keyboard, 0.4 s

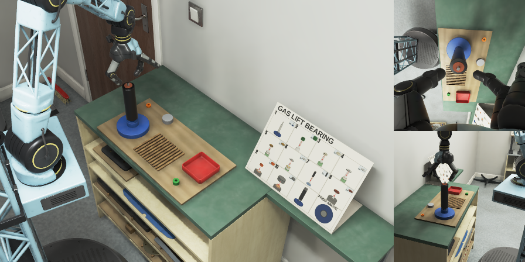R -268 1188 1536, 0 100 0, 74 0 67, 61, tips 0 -43 168, 30 125 157, 0 41 170, -30 125 157. Camera 2269, 0 69 72, 100 0 0

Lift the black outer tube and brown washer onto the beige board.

> f47 x13 thumb 0 2 -3 middle 0 -6 -6
